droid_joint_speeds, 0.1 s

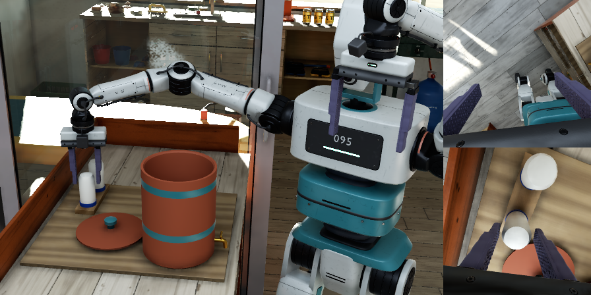R joints -31 107 7 52 -63 80 -74, 345 -724 114, 0 0 -100, -63 78 0, 59. L joints 159 8 -140 56 -21 111 -151, 416 146 501, 0 0 -100, 0 -100 0, 128. Torso joints 386. Base. Camera 1486 490 945, -77 -49 -40, -55 84 3

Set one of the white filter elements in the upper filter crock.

[0.00, 0.00, 0.00, 0.00, 0.00, 0.00, 0.00, 0.59, 0.00, 0.00, 0.00, 0.00, 0.00, 0.00, 0.00, 0.00, 0.000, 0.000, 0.000, 0.00]
